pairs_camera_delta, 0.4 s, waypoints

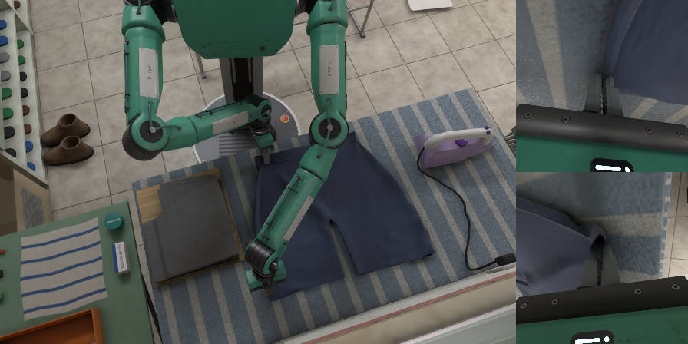R 28 -43 1311, 14 75 64, -25 -60 76, 4. L 32 358 1150, 11 67 74, 95 -28 11, 3. Base. Camera 2037, -1 -38 -93

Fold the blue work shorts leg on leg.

R: position x=+0 y=+0 z=-1 rotation rx=-0.2 ry=-0.9 rz=-0.7 grip=+2 | L: position x=+3 y=+0 z=+1 rotation rx=+0.4 ry=+0.2 rz=-0.2 grip=+2 | base forward=+0 left=+0 turn_left=+0.0
